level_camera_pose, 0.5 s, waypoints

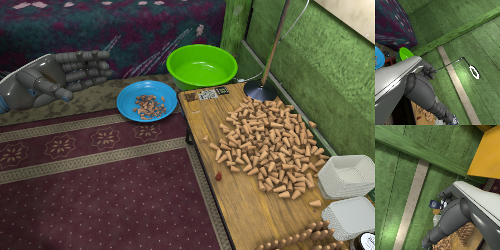R 225 347 -70, 35 -12 93, 89 36 -29, 136, tips 21 -15 175, 30 148 177, 6 149 178, -18 150 173, -40 147 146. L -214 351 461, 96 -17 -22, -24 -7 -97, 133, tips 21 15 175, 28 -148 177, 6 -129 177, -18 -138 174, -40 -144 148. Camera 985, 3 74 67, 100 -4 0
R556587233535488593589536471136t500500500i500500500m500500500r500500500l500500500 L447588365596483478476493403133t500500500i500500500m500500500r500500500l500500500

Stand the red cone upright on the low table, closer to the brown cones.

L447588365596483478476493403097i494500499m503567433r503581421l510590441
